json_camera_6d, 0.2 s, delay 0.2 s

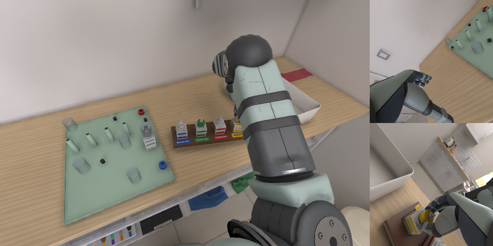R 218 -22 686, 1 66 75, 41 68 -61, 21, tips 10 21 104, 20 55 105, 6 56 105, -8 36 47. L -493 199 350, 0 66 75, 54 63 -56, 81, tips 13 10 103, 18 -89 104, 3 -89 105, -11 -90 102. Base. Head -33 48. Camera 598, 0 -66 -75
{"right": {"position": [0.218, -0.022, 0.686], "rotation": [0.910, -0.313, 0.272, 0.415, 0.678, -0.607], "gripper": 0.021, "thumb": [0.010, 0.021, 0.104], "index": [0.020, 0.055, 0.105], "middle": [0.006, 0.056, 0.105], "ring": [-0.008, 0.036, 0.047]}, "left": {"position": [-0.493, 0.199, 0.350], "rotation": [0.840, -0.406, 0.360, 0.543, 0.629, -0.557], "gripper": 0.081, "thumb": [0.013, 0.010, 0.103], "index": [0.018, -0.089, 0.104], "middle": [0.003, -0.089, 0.105], "ring": [-0.011, -0.090, 0.102]}, "base": [0.000, 0.000, 0.000], "head": [-0.574, 0.845]}

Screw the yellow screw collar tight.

{"right": {"position": [0.217, -0.021, 0.685], "rotation": [0.784, -0.468, 0.408, 0.621, 0.586, -0.521], "gripper": 0.024, "thumb": [0.010, 0.020, 0.104], "index": [0.020, 0.057, 0.105], "middle": [0.006, 0.057, 0.105], "ring": [-0.008, 0.035, 0.047]}, "left": {"position": [-0.493, 0.199, 0.350], "rotation": [0.840, -0.405, 0.361, 0.543, 0.629, -0.557], "gripper": 0.081, "thumb": [0.013, 0.010, 0.103], "index": [0.018, -0.089, 0.104], "middle": [0.003, -0.089, 0.105], "ring": [-0.011, -0.090, 0.102]}, "base": [0.000, 0.000, 0.000], "head": [-0.574, 0.845]}
